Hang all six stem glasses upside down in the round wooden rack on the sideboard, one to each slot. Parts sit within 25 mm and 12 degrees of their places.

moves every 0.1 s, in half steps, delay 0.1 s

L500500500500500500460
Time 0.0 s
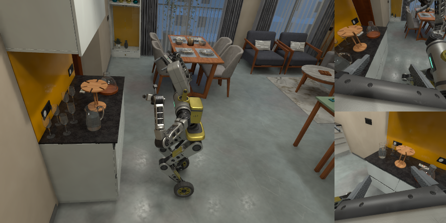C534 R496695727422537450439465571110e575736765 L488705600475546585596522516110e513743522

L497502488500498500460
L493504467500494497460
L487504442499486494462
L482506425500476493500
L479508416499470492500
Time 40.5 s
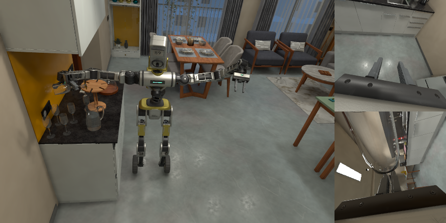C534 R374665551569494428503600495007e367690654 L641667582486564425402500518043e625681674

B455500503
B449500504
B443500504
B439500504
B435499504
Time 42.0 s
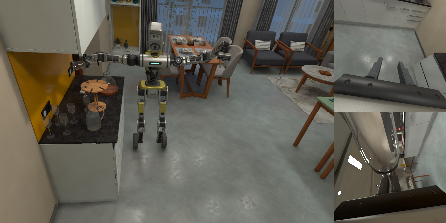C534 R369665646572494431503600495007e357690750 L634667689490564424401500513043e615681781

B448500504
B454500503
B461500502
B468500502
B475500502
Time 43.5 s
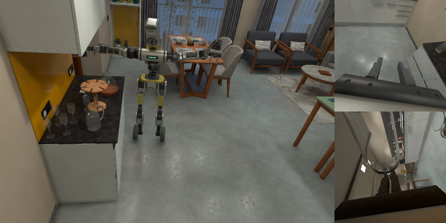C534 R343665702558494419502600495007e351690806 L611667692475564427405500532043e609680781

B500500471
L502500501
R504498498 L505500504
hold
hold
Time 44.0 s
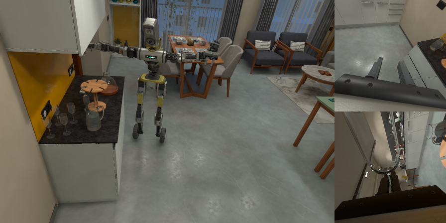C534 R337665712552494415502600494007e352690812 L603667684470564429408500539043e608681775

hold
R500500500
hold
hold
R492492497506500499500
R483484492512502497500
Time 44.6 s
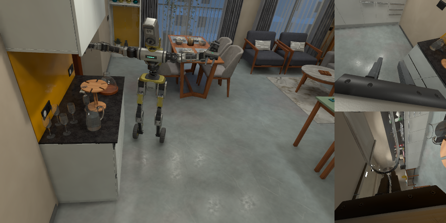C534 R336665712552495415502600496007e351690811 L603667684470564429408500539043e608681775

R473482482519502495500
R466488472526504490500
R462496458529506485500
R461508452529508482500
R466524446525508477500
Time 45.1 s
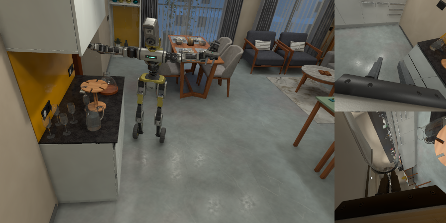C534 R327663704549510413514597519007e351689792 L603667684470564429408500539043e608681775

R471540442519508472500
R478558443513508467500
R483570447507510465500
R486576456504510462500
R487578465502508464500
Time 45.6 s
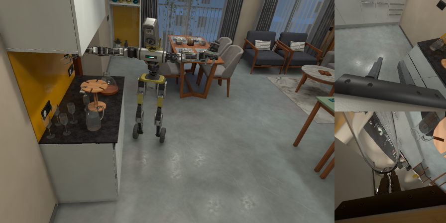C534 R322678689545505411544586527007e352693781 L603667684470564429408500539043e608681775

R487582475502508464500
R486582482504510462500
R486584492504510462500
R487584500502508464500
R487586507502508464500
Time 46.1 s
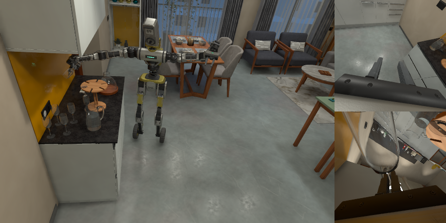C534 R318701685538493408572564525007e353704782 L603667684470564429408500539043e608681775

R488588516504506462500
R490588525504506462500
R493586532501504463500
R498584536501502463500
R505584536504500462500
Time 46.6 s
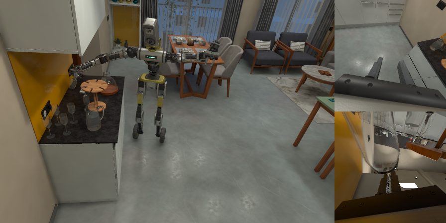C534 R316724692529484406591535522007e354714787 L603667684470564429408500539043e608681775

R518578536505498464500
R529574535505496464500
R538568532506496466500e500512536
R544560529504496472500
R540542521502496484500
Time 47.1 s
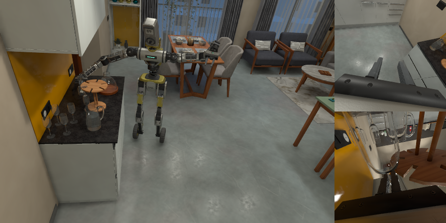C534 R324744701526480406597504526007e355719796 L603667684470564429408500539043e608681775

R530524513500498493500
R518512506
R510506503501500498500
hold
hold
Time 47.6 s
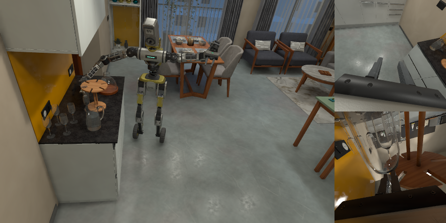C534 R328747703526479406596500526007e355719799 L603667684470564429408500539043e608681775

R500500500
hold
R501500498
R502498494500498500500
R507496488500496500500
R517496485500492500500
R528500484500490500500
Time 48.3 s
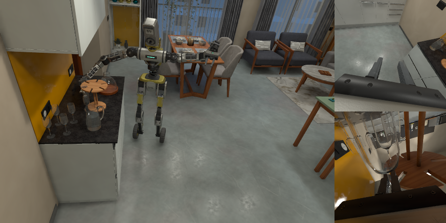C534 R329747701528480406596500528007e356720798 L603667684470564429408500539043e608681775

R531500483500488500500
R531502483500488500500
R527502485500488500500
R524504488500490500500
R516508492
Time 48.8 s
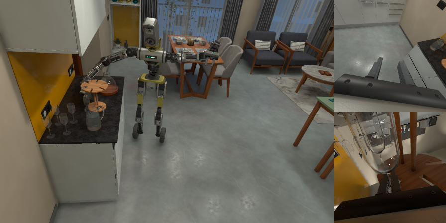C534 R337747697537480410592500538007e357722794 L603667684470564429408500539043e608681775

R511510496500496500500
R504508498
R501506498500500500521
hold
hold
